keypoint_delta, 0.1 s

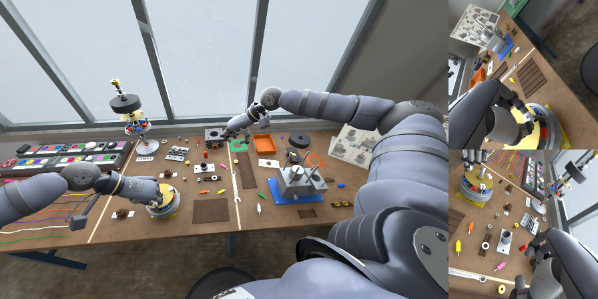R 45 416 453, 0 100 0, -98 0 18, 20, tips 17 22 106, 17 72 108, 6 43 74, -10 40 66, -21 39 60. L -239 495 235, 1 99 16, -100 2 -8, 4, tips 16 -33 124, 16 -61 125, 7 -45 62, -10 -43 55, -22 -42 51. Base. Head -24 45. Camera 1388, 0 71 71, 100 0 0

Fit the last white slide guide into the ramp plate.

R500500500505500499496500501t500500500i500501500m500500499r500500499l500500499 L500504499504500501495500500t501489497i501511496m500500500r500500500l500500500 B500500500
